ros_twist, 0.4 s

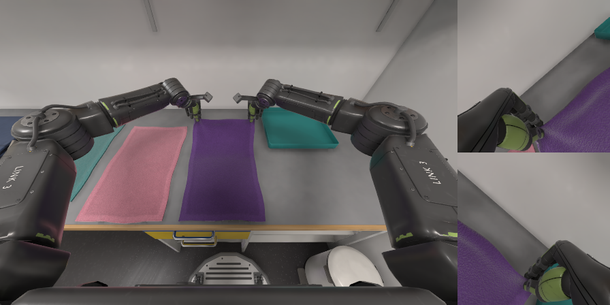R 685 -104 920, 9 2 -100, 99 10 9, 0, tips 16 37 126, 22 52 126, 7 53 127, -13 47 122, -28 48 109. L 687 143 923, 9 -2 -100, -99 10 -10, 0, tips 16 -37 125, 22 -51 126, 4 -50 126, -13 -48 121, -27 -49 109. Base. Head 0 49. Camera 103 0 1346, 66 0 -75, 0 -100 0

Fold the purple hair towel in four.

right_twist: {linear: {x: -0.088, y: 0.002, z: 0.100}, angular: {x: 0.01, y: -0.07, z: 0.05}}
right_gripper: {position: 0.000}
right_thumb: {thumb_x: 0.000, thumb_y: 0.000, thumb_z: 0.000}
right_index: {index_x: 0.000, index_y: 0.000, index_z: 0.000}
right_middle: {middle_x: 0.000, middle_y: 0.000, middle_z: 0.000}
right_ring: {ring_x: 0.000, ring_y: 0.000, ring_z: 0.000}
right_little: {little_x: 0.000, little_y: 0.000, little_z: 0.000}
left_twist: {linear: {x: -0.087, y: 0.002, z: 0.098}, angular: {x: -0.01, y: -0.07, z: -0.05}}
left_gripper: {position: 0.000}
left_thumb: {thumb_x: 0.000, thumb_y: 0.000, thumb_z: 0.000}
left_index: {index_x: 0.000, index_y: 0.000, index_z: 0.000}
left_middle: {middle_x: 0.000, middle_y: 0.000, middle_z: 0.000}
left_ring: {ring_x: 0.000, ring_y: 0.000, ring_z: 0.000}
left_little: {little_x: 0.000, little_y: 0.000, little_z: 0.000}
cmd_vel: {linear: {x: 0.000, y: 0.000}, angular: {z: 0.000}}
head: {pan: 0.00, tilt: 0.00}
